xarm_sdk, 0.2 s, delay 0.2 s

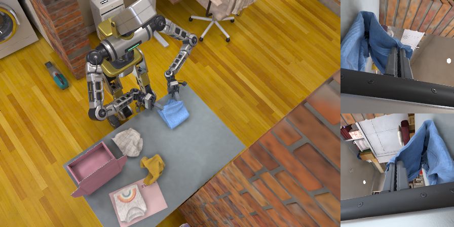R 441 -35 88, 94 33 8, 9 -1 -100, 2. L 464 74 89, 91 -41 8, -9 1 100, 3. Base. Camera 925 -555 1546, -27 33 -90, 65 76 8
right.set_servo_cartesian([441.3, -35.1, 88.0, -85.3, -2.2, -70.8])
right.set_gripper_position(16)
left.set_servo_cartesian([463.9, 73.7, 89.2, 85.3, -1.8, 65.6])
left.set_gripper_position(23)
base.move(0.0, 0.0, 0.0)

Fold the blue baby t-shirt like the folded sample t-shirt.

right.set_servo_cartesian([434.2, -34.8, 81.8, -90.0, -0.1, -70.7])
right.set_gripper_position(0)
left.set_servo_cartesian([455.3, 73.6, 81.9, 90.1, 0.0, 65.6])
left.set_gripper_position(6)
base.move(-0.1, 0.0, 0.0)
